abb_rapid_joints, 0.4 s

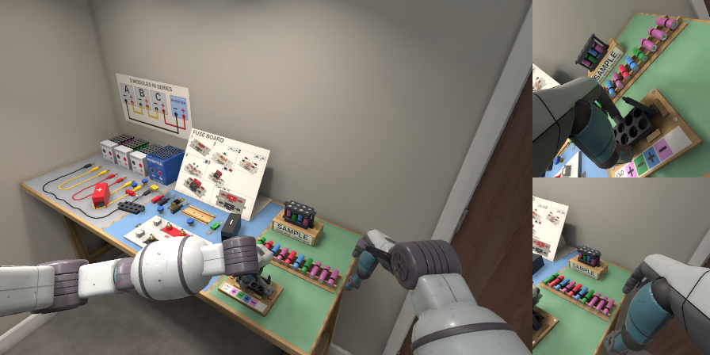R joints 49 51 -36 106 61 -59 35, 716 -221 1064, 3 38 -92, 98 15 9, 56, tips 22 6 153, 22 110 154, 9 54 93. L joints 47 22 -55 104 3 -96 45, 666 58 899, 1 32 -95, -100 0 -1, 27, tips 21 -25 153, 23 -88 155, 9 -56 78. Torso joints 558. Base. Camera 144 -287 1622, 75 44 -50, 52 -85 4
T_ROB_R: MoveAbsJ [48.6,51.2,-36.5,105.7,60.6,-59.1,34.6], vmax, fine, tool0;
T_ROB_R: g_MoveTo 55.7;
T_ROB_R: Set_thumb [21.8,6.0,153.1];
T_ROB_R: Set_index [21.7,109.9,154.3];
T_ROB_R: Set_middle [8.6,54.3,92.9];
T_ROB_L: MoveAbsJ [46.7,22.4,-55.2,103.6,3.1,-96.1,44.7], vmax, fine, tool0;
T_ROB_L: g_MoveTo 26.9;
T_ROB_L: Set_thumb [21.2,-24.6,153.0];
T_ROB_L: Set_index [22.7,-88.1,154.5];
T_ROB_L: Set_middle [8.6,-55.7,78.2];
Set_torso [557.8];
Set_base [0.0,0.0,0.0];

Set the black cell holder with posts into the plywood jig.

T_ROB_R: MoveAbsJ [48.7,51.2,-36.5,105.7,60.6,-59.1,34.6], vmax, fine, tool0;
T_ROB_R: g_MoveTo 56.1;
T_ROB_R: Set_thumb [21.7,5.3,153.2];
T_ROB_R: Set_index [21.8,110.0,154.2];
T_ROB_R: Set_middle [8.9,54.3,93.2];
T_ROB_L: MoveAbsJ [46.4,22.4,-55.4,103.0,2.7,-95.4,44.9], vmax, fine, tool0;
T_ROB_L: g_MoveTo 11.5;
T_ROB_L: Set_thumb [22.7,-42.7,149.7];
T_ROB_L: Set_index [24.6,-70.7,150.7];
T_ROB_L: Set_middle [8.6,-55.7,78.1];
Set_base [0.0,0.2,0.0];
